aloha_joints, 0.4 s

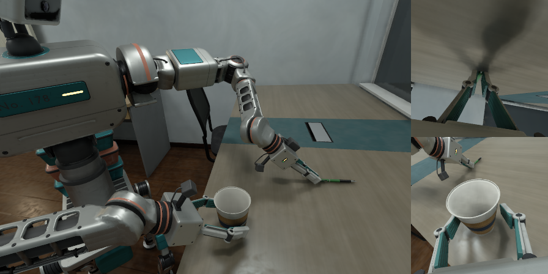R joints 81 -4 -88 74 -107 32 -25, 550 315 59, 7 86 -50, 100 -8 0, 92. L joints 67 85 -78 115 49 -85 -53, 554 659 22, 46 58 -67, -78 62 0, 11. Torso joints 178. Camera 850 99 485, -77 43 -46, 52 85 -8
[1.165, 1.480, -1.362, 2.011, 0.860, -1.490, -0.920, 0.08, 1.419, -0.068, -1.540, 1.287, -1.859, 0.560, -0.435, 0.64, 0.178]

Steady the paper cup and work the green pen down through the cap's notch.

[1.327, 1.455, -1.203, 2.041, 1.376, -1.861, -0.892, 0.00, 1.418, -0.068, -1.540, 1.286, -1.858, 0.560, -0.436, 0.64, 0.178]
